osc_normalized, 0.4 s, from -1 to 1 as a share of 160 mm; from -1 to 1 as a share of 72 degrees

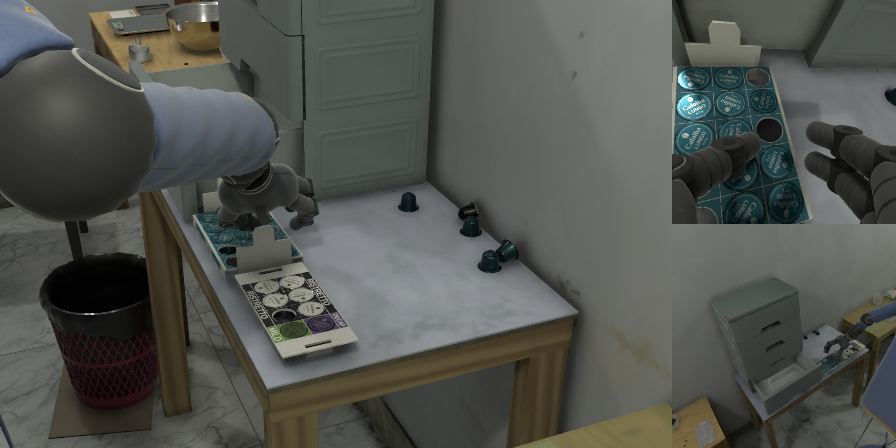R 655 -169 55, 38 60 -71, 92 -33 21, 39, tips 0 -32 176, 15 29 178, -15 31 178. Base. Camera 224 -1342 695, 37 81 -46, 91 -42 0

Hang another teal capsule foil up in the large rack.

[0.081, -0.051, 0.317, -0.052, -0.029, 0.056, 0.35, 0.000, 0.000, 0.000, 0.000, 0.000, 0.000, 0.000, 0.000, 0.000, 0.000, 0.000, 0.000]
